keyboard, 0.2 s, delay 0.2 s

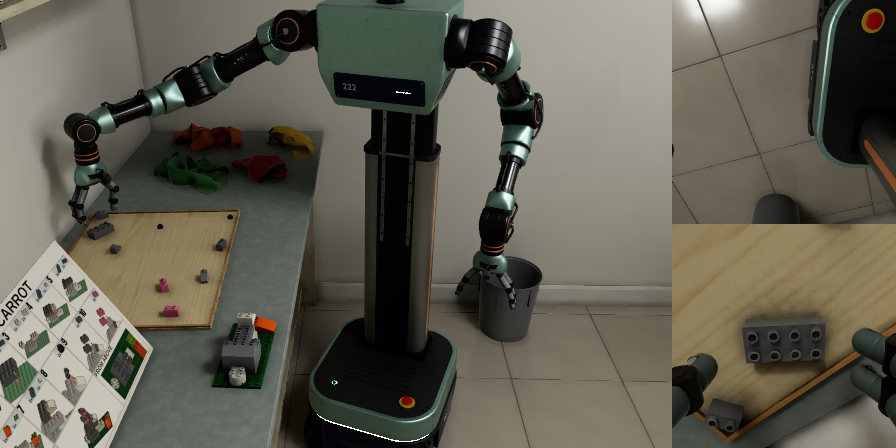R -648 804 1529, -1 100 -1, -58 -1 -82, 78, tips 0 -48 145, 12 47 147, -12 47 146. L 394 1045 1457, 0 100 1, -93 -1 38, 126, tips 0 75 145, 12 -74 147, -12 -74 147. Base. Camera 1681, -1 49 87, 100 2 0

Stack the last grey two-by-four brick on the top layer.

R> a1 f1 w1 L> a1 B 0 -1 0.0
